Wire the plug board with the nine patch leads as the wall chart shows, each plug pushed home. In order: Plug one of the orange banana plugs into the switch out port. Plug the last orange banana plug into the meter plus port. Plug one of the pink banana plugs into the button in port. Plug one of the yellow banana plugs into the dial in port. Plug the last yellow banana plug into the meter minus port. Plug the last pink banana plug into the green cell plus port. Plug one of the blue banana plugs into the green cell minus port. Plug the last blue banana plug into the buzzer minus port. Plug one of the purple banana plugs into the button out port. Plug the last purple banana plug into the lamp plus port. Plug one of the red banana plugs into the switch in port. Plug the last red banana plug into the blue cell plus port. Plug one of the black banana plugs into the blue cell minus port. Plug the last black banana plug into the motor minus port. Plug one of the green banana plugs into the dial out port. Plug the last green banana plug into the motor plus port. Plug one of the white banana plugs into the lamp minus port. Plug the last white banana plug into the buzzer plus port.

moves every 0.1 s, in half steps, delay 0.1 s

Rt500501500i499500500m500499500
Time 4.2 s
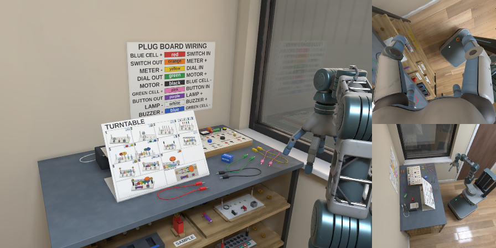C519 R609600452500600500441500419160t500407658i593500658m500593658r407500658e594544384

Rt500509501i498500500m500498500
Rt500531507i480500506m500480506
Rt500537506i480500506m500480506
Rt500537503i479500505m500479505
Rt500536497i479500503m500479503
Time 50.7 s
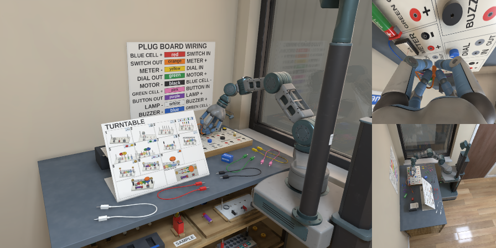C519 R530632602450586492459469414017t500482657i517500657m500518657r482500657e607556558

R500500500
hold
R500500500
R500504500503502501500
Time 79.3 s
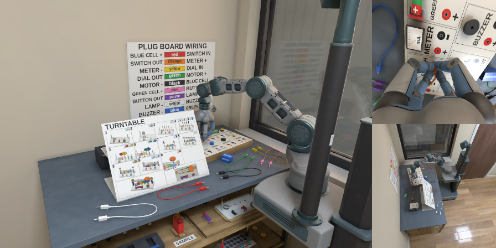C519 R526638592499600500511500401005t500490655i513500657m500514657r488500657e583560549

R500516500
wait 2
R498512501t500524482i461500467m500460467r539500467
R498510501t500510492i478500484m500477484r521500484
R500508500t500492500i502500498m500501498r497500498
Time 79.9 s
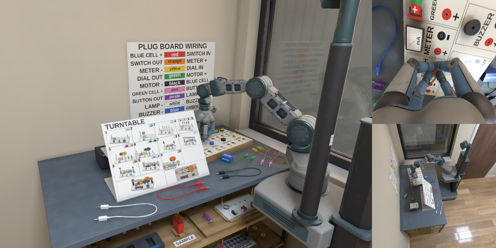C519 R526639592499600500511500401005t500490655i513500657m500514657r488500657e583560550

R501504502t500486502i512500501m500511501r487500501
Rt500485503i513500502m500512502r486500502
R500500500t500490502i512500502m500512502r486500502
R499496498t500497501i505500501m500504501r494500501
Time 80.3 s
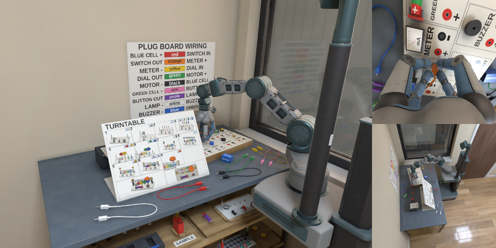C519 R526639592500600500511500401029t500476657i523500657m500523657r477500657e583560550

Rt500501500i501500500r499500500
Ri498500500m500498500r502500500
hold
Ri499500500
hold
R500498500
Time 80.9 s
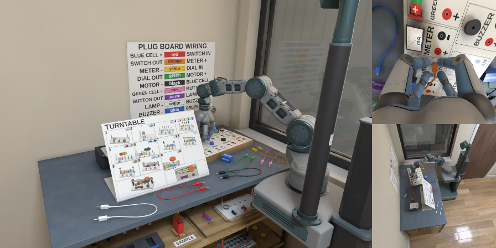C519 R526639592500600500511500401030t500475657i525500658m500525658r475500657e583560549

R500488500
R500476500
R500468500
R500464500
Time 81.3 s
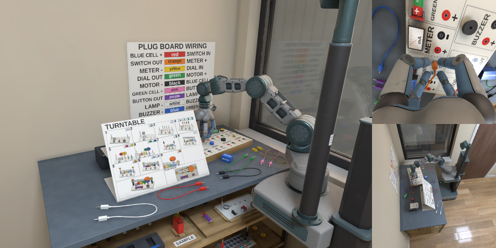C519 R526636592499600500511500401030t500475657i525500658m500525658r475500657e583559549

R500454500
R500442500
R500438500
R500442500
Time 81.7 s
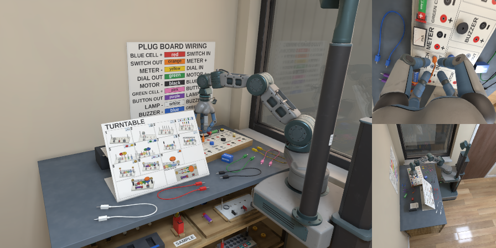C519 R526625592499600500511500401030t500475657i525500658m500525658r475500658e584556548

R500458500
R500472500
hold
R500496500
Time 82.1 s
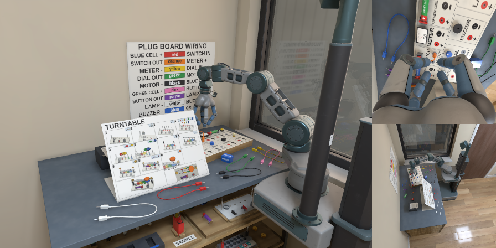C519 R526617592499600500511500401030t500475657i525500658m500525658r475500658e584554548

hold
hold
R488496502504516505500t500494500i506500500m500506500r494500500
R475494507506536511500t500493500i507500500m500508500r493500500
R458488509507558519500
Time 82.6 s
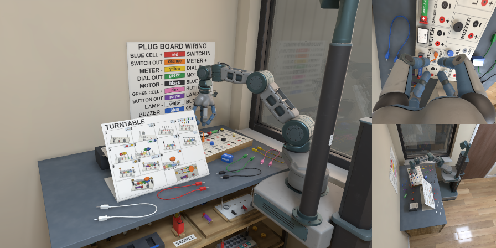C519 R525616592497600502503502400035t500472657i527500658m500527658r473500658e584554547

R446486511505576526500t500497500
R439486509500586530500
R436490504495590534500i501500500e500496494
R434496498489590536500e500500494
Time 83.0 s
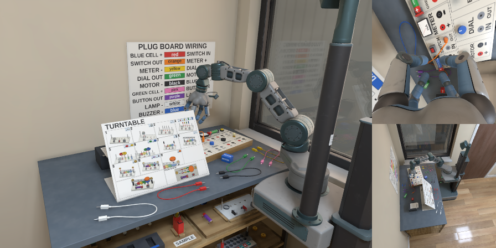C519 R513614594482598509449499414045t500468657i532500658m500532658r468500658e583552546

R435500491481590537500e499502496
R434502488476588539500
R433506484469586539500
R435508479463584539500
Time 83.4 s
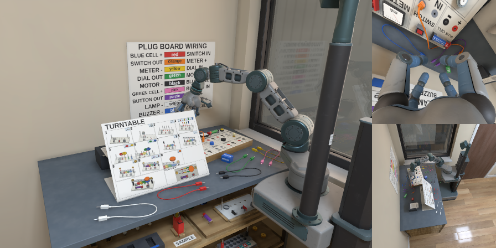C519 R498614593464592514411471464045t500468657i532500658m500532658r468500658e582552545

R437510478456582537500
R438512476452580537500
R440514475447578536500
R444516469442576534500
